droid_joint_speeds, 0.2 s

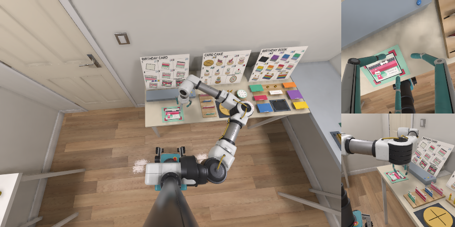R joints 91 40 -85 100 -93 93 19, 516 -106 79, 0 0 -100, -76 -65 0, 87, tips 0 -48 200, 43 24 200, -45 25 200. Torso joints 286. Base. Camera 112 -8 985, 36 0 -93, -2 -100 0

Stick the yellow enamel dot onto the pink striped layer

[0.02, 0.02, 0.01, -0.31, 0.00, 0.01, -0.56, 0.63, 0.000, 0.041, -0.086, -0.037, -0.019, -0.065, 0.035, -0.019, -0.040, 0.000, 0.000, 0.000, 0.00]
